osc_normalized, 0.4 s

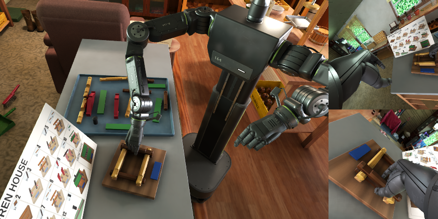R 584 -117 58, 0 -1 -100, 86 51 -1, 17, tips 13 18 105, 13 60 105, 5 36 62, -8 34 55, -18 33 50. L 509 220 375, 19 -21 -96, -91 32 -25, 18, tips 13 -18 104, 13 -61 105, 5 -37 62, -8 -34 56, -18 -33 50. Base. Camera 960 242 861, -57 -39 -72, -64 76 11

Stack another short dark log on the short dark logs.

[-0.107, -0.042, 0.227, 0.009, -0.023, 0.156, 0.63, -0.001, 0.023, -0.003, 0.000, -0.016, -0.003, 0.000, 0.000, 0.000, 0.000, 0.000, 0.000, 0.000, 0.000, 0.000, 0.000, 0.000, 0.000, 0.000, 0.000, 0.000, 0.56, 0.000, 0.000, 0.000, 0.000, 0.000, 0.000, 0.000, 0.000, 0.000, 0.000, 0.000, 0.000, 0.000, 0.000, 0.000, 0.000, 0.000, 0.000]
